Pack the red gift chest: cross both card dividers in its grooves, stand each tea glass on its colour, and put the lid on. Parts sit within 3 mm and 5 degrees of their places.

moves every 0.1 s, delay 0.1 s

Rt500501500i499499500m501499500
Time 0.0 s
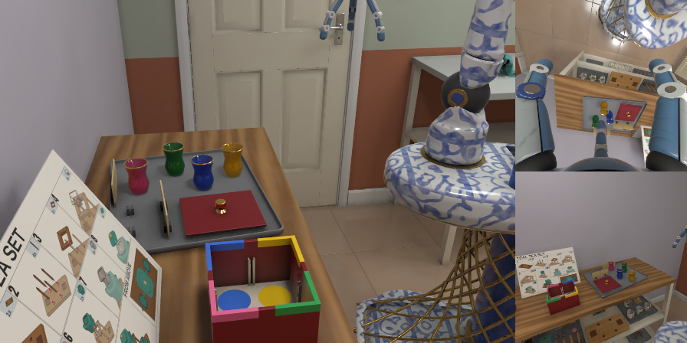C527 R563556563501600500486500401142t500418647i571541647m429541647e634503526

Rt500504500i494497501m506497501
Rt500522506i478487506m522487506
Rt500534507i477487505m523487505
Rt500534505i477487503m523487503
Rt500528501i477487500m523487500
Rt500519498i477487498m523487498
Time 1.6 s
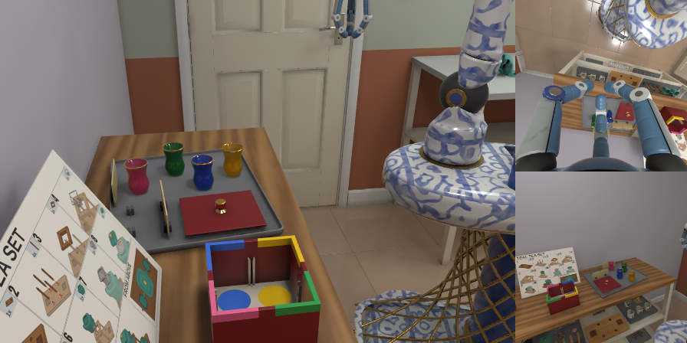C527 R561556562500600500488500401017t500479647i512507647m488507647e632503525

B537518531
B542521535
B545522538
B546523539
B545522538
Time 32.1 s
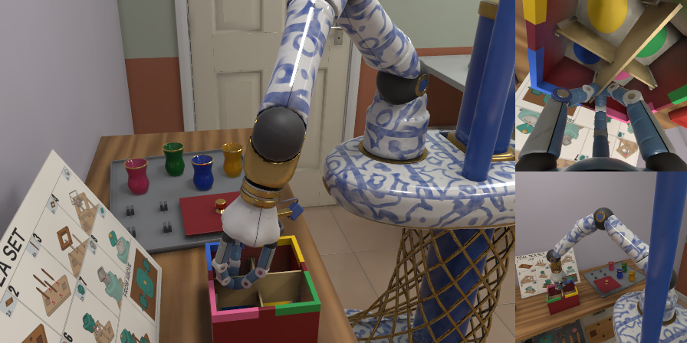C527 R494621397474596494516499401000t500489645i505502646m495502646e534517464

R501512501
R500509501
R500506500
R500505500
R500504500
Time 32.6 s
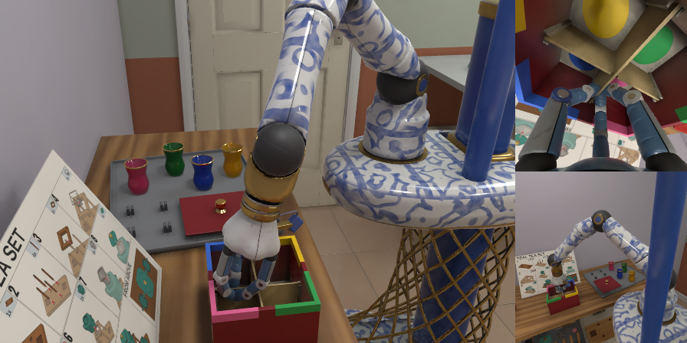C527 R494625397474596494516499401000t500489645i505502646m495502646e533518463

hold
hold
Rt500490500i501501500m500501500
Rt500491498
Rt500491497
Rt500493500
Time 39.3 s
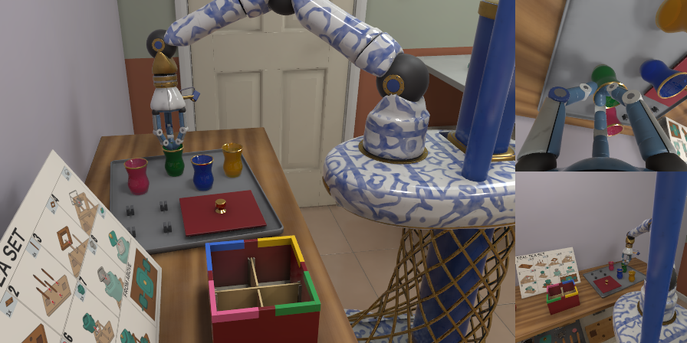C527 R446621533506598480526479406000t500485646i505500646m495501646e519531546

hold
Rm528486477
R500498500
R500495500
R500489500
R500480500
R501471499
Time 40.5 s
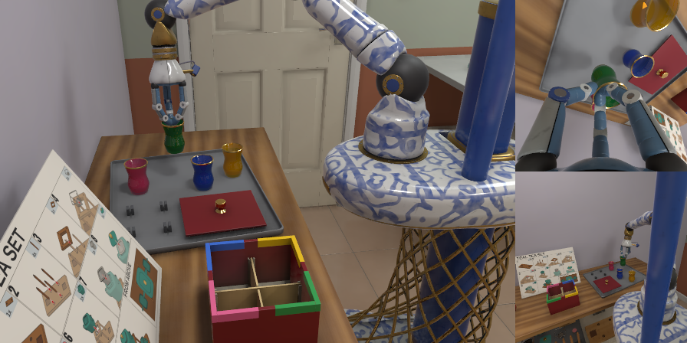C527 R449602526506598481530480407000t500486646i504500645m495501646e524521542

R524486446500494500500
R524489445500494500500
R524491445499493500500
R524493445499492499500
R524494445500492499500
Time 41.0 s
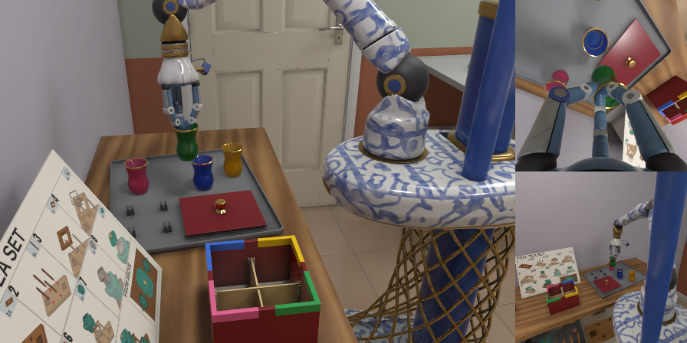C527 R463594496508598482541481411000t500486646i505500645m495501646e532507530

R524495444500492499500
R525495444499492500500
R524495445499492500500
R524496445500492500500e498498481
R524498445500492500500
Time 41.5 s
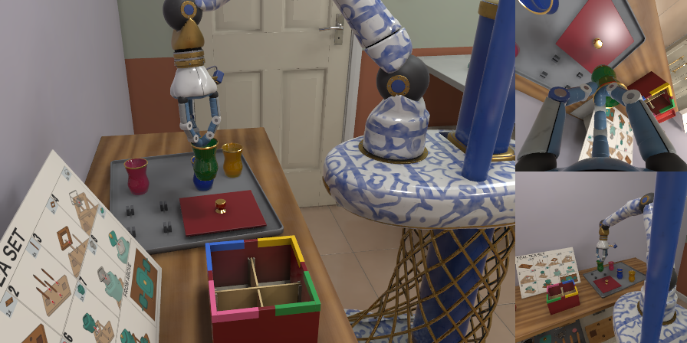C527 R475592470511598484552481417000t500486646i505500645m495501646e533504521

R525499445499492500500
R525500444499492499500
R524500444499493499500
R524501444499493500500
R525502445499493500500
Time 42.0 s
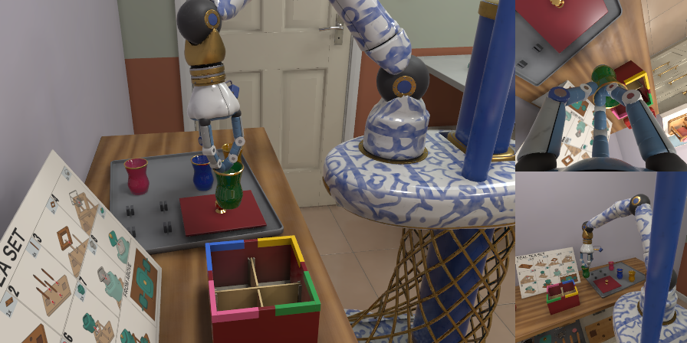C527 R488592441513598486564480425000t500486646i505500645m495501646e530505508

R525503445499493500500
R524503445499493499500
R524503445499494500500
R524503447499495500500
R521502454499496500500
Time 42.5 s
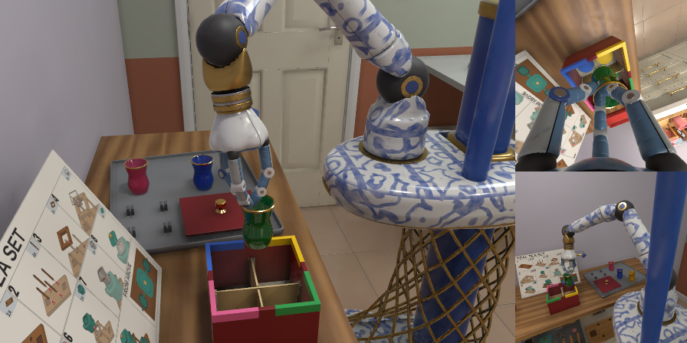C527 R502594409516598487573480435000t500486646i505500645m495501646e525512487

R517502462500496500500
R513501472
R509501481499499500500
R504500492
R501499498
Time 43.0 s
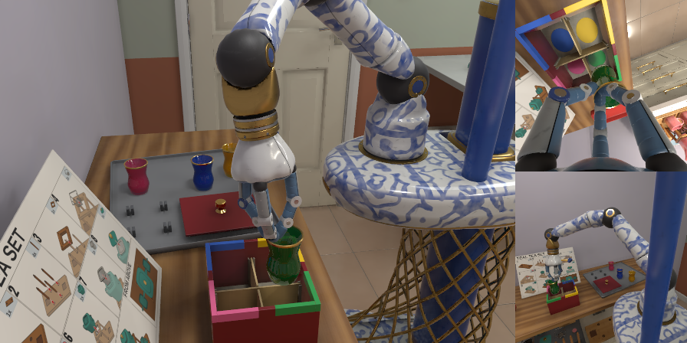C527 R510595394516598488576480438000t500486646i505500645m495501646e525516477

hold
hold
hold
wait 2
R500506501
R501513501
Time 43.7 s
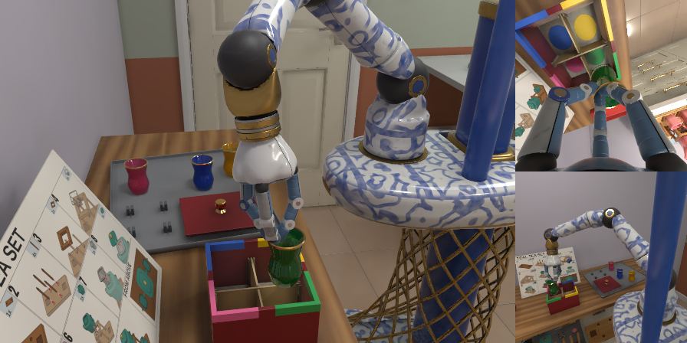C527 R510595393516598487576479438000t500486646i505500645m495501646e525516477

R501522501
R501528501
R500531500499500501500
R500531500
R500530500
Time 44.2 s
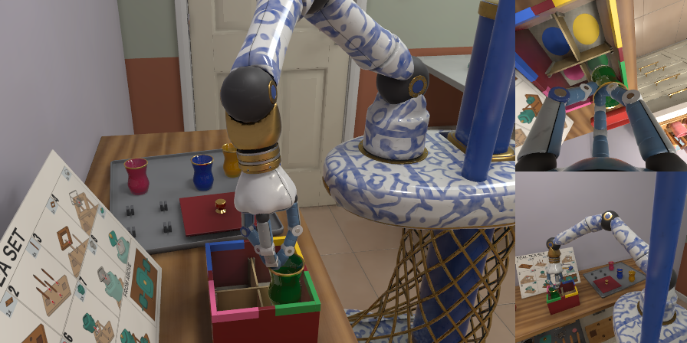C527 R510610393516598487576480438000t500486646i505500645m495501646e522521475

R500527500
R500521500500500500500
R500514501
R501509501
R500507500
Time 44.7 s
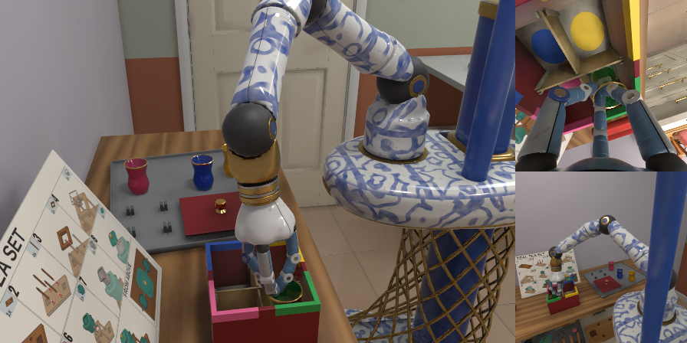C527 R510620394516598487576479438000t500486646i505500645m495501646e520524473

hold
R500501500
hold
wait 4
Rt500491500i501503500m499502500
Rt500491499
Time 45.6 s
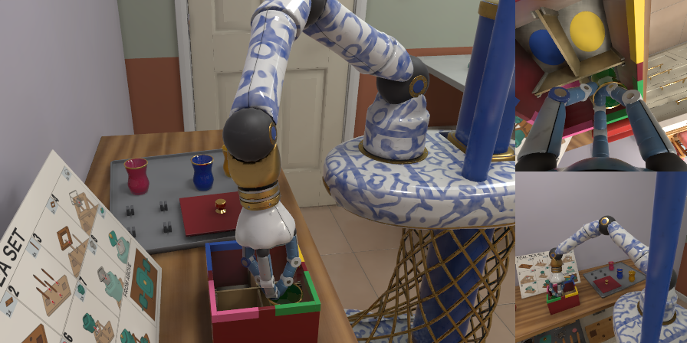C527 R510621393516598487576479438001t500484646i505500646m495501646e520525473

Rt500492498
Rt500495499
Rt500500501
Rt500502502m501500499
hold
Rt500502501
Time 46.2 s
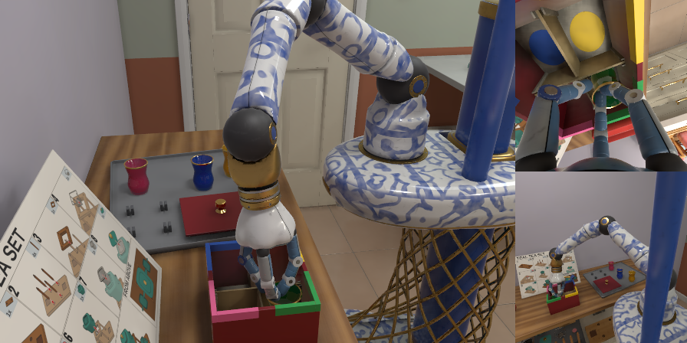C527 R510621393516598487576479438008t500478646i507503646m494503646e520525473

hold
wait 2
R500496500
R500491500e499499503
R499482501
R497475504
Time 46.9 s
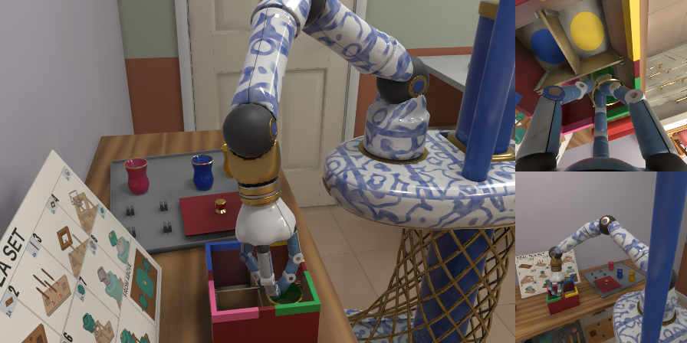C527 R510619393516598487576480438008t500479647i507503646m493503646e520525473

R490472514500502500500
R482475527501506500500
R472484541501510500500
R466493550501513500500
R464500554501515500500
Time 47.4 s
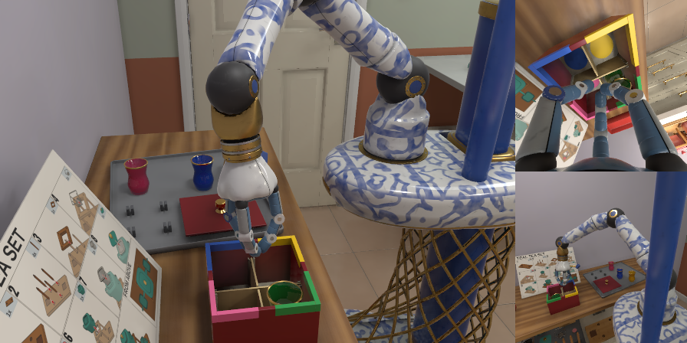C527 R499608409513598486567480429008t500479647i507503646m493503646e521516487

R464502555502516500500
R464503555502517500500
R464503555502518501500
R464503555501519501500
R464502555501520501500
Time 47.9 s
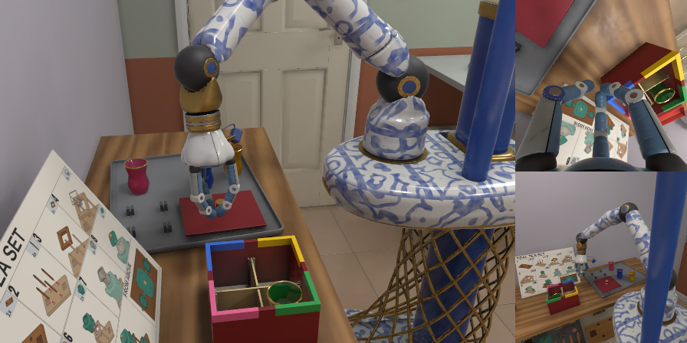C527 R480609437508598484542482411008t500479647i507503646m493503646e522511503

R464503555501520500500
R464503554500520500500
R464503554500520500500
R464503555500520501500
R464503555500519501500
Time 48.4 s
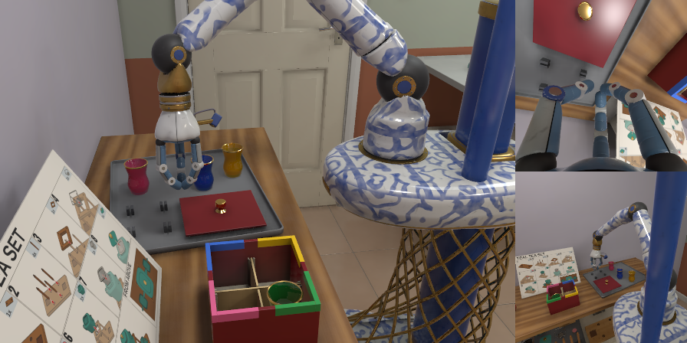C527 R461611466502598482507482402008t500479647i507503646m493503646e522513515

R464503555499519500500
R464503555499518500500
R464503554499517500500
R466503552500515501500
R468503549500513501500
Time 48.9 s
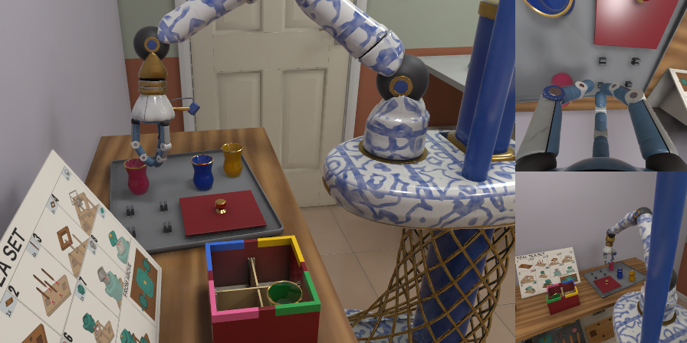C527 R443612491497598480479480404008t500479647i507503646m493503646e518518523

R473503541499510501500
R479502531499507500500
R486501521
R492500513
R496500506
